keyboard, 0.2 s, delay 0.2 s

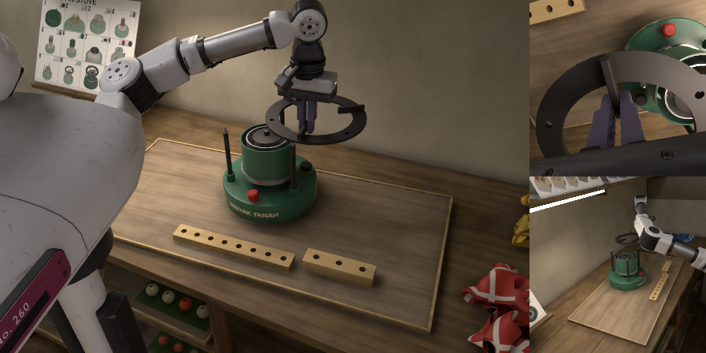R 62 507 856, -1 100 0, -92 -1 39, 8. Base. Camera 779, -3 60 80, 100 5 0

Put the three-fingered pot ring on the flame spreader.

> a37 f3 w15 x8
